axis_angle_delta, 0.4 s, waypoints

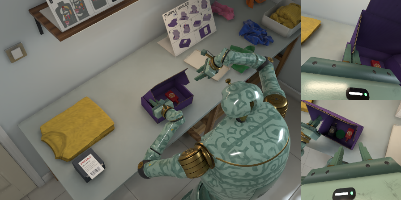R 495 -137 250, 45 32 -83, 63 -77 5, 47. L 565 115 131, 96 5 -28, 7 -100 3, 3. Base. Camera -220 671 1422, 49 -34 -80, -57 -82 0

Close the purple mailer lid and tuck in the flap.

right position: 2.3 1.7 5.4; rotation: -0.16 0.23 0.96 28.8
left position: 0.1 0.0 -0.1; rotation: 0.03 0.95 0.32 0.3; gripper: 0.4
base: 0.0 0.0 0.0
